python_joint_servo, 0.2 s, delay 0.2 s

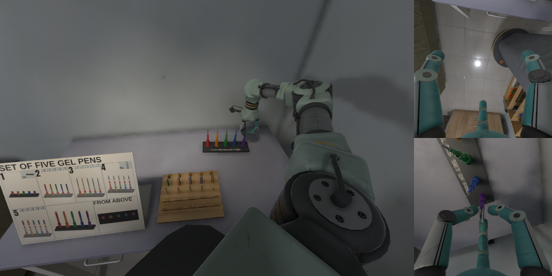R joints 89 74 -113 57 127 -83 99, 408 -676 112, 0 0 -100, -7 -100 0, 21, tips 0 -19 147, 16 9 147, -16 10 147. L joints 110 58 -81 126 -114 131 -67, 359 268 370, 0 1 -100, 0 -100 -1, 142, tips 0 82 147, 71 -41 147, -71 -41 147. Torso joints 377. Base. Head -45 42. Camera 84 -60 668, 52 -52 -67, -71 -71 0
right.servo_j([1.559, 1.298, -1.968, 1.000, 2.218, -1.452, 1.723])
right.gripper.move(0.021)
right.move_thumb(0.000, -0.019, 0.147)
right.move_index(0.016, 0.009, 0.147)
right.move_middle(-0.016, 0.010, 0.147)
left.servo_j([1.916, 1.018, -1.420, 2.199, -1.993, 2.288, -1.164])
left.gripper.move(0.142)
left.move_thumb(0.000, 0.082, 0.147)
left.move_index(0.071, -0.041, 0.147)
left.move_middle(-0.071, -0.041, 0.147)
torso.move(0.377)
base.move(0.000, 0.000, 0.000)
head.move(-0.783, 0.734)

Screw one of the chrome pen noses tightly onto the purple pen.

right.servo_j([1.471, 1.307, -1.827, 1.006, 2.172, -1.492, 0.748])
right.gripper.move(0.020)
right.move_thumb(0.000, -0.018, 0.147)
right.move_index(0.015, 0.009, 0.147)
right.move_middle(-0.015, 0.010, 0.146)
